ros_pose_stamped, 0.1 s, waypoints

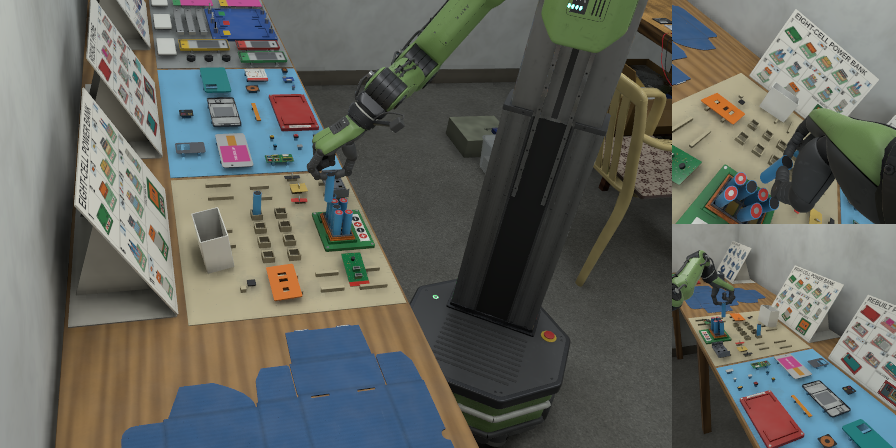R 488 -386 139, 0 0 -100, 65 -76 0, 6, tips 18 32 106, 18 61 108, 6 45 62, -11 43 56. Base. Camera 1647 34 922, -77 -26 -59, -39 92 10
pose: {position: {x: 0.4876, y: -0.3862, z: 0.1390}, orientation: {x: -0.938, y: -0.347, z: 0.001, w: 0.001}}
gripper: {position: 0.0058}
thumb: {thumb_x: 0.0180, thumb_y: 0.0321, thumb_z: 0.1062}
index: {index_x: 0.0180, index_y: 0.0606, index_z: 0.1080}
middle: {middle_x: 0.0062, middle_y: 0.0452, middle_z: 0.0624}
ring: {ring_x: -0.0107, ring_y: 0.0428, ring_z: 0.0559}
base: {forward: 0.0000, left: 0.0000, turn_left: 0.000}

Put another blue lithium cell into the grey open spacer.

pose: {position: {x: 0.4771, y: -0.3632, z: 0.1397}, orientation: {x: -0.919, y: -0.395, z: -0.001, w: -0.006}}
gripper: {position: 0.0000}
thumb: {thumb_x: 0.0178, thumb_y: 0.0371, thumb_z: 0.1036}
index: {index_x: 0.0191, index_y: 0.0538, index_z: 0.1051}
middle: {middle_x: 0.0062, middle_y: 0.0445, middle_z: 0.0629}
ring: {ring_x: -0.0107, ring_y: 0.0429, ring_z: 0.0558}
base: {forward: -0.0002, left: 0.0000, turn_left: -0.001}
